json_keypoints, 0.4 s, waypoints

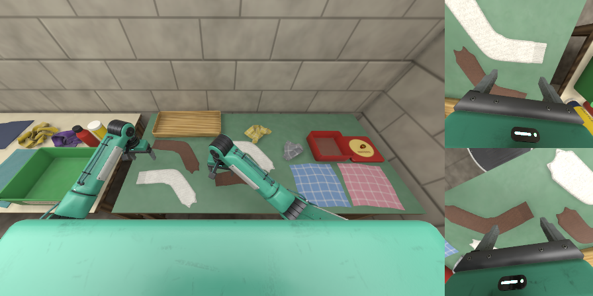R 448 7 174, 0 0 -100, 18 98 0, 92. L 528 404 174, -1 0 -100, 0 100 0, 92. Base. Head 0 54. Camera 127 3 822, 58 0 -81, 0 -100 0
{"right": {"points": [448.1, 7.3, 294.0, 438.5, -48.4, 174.3, 458.2, 61.9, 173.8]}, "left": {"points": [528.5, 404.3, 294.3, 527.7, 460.4, 174.3, 527.8, 348.4, 174.2]}, "base": [0.0, 0.0, 0.000], "head": [0.002, 0.948]}

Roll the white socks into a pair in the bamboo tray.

{"right": {"points": [474.5, -48.2, 305.1, 457.2, -98.5, 185.4, 491.2, 1.0, 184.9]}, "left": {"points": [565.9, 324.1, 303.8, 565.8, 376.6, 183.8, 565.8, 271.5, 183.8]}, "base": [-0.1, 0.5, 0.000]}
